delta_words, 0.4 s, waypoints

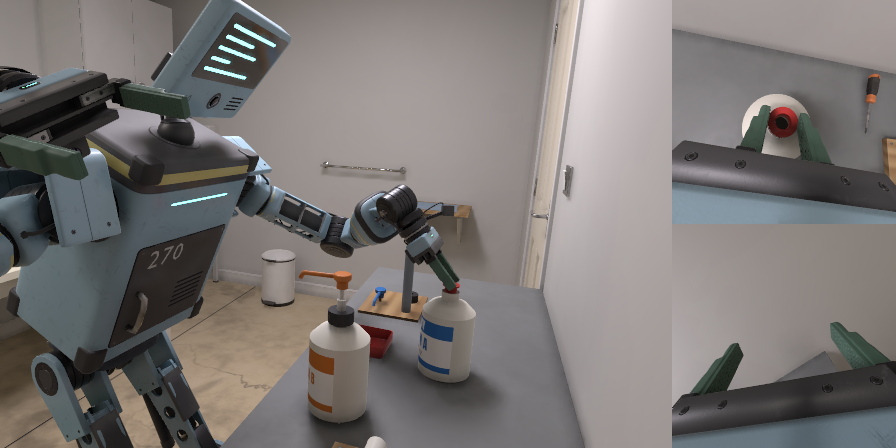R -174 14 402, 92 12 -38, -40 39 -83, 110. L 269 330 984, 60 76 -24, -38 0 -93, 35. Base. Camera 1329, 1 21 98, 100 -4 0

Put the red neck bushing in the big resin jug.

L down 12 close 10 B500500500
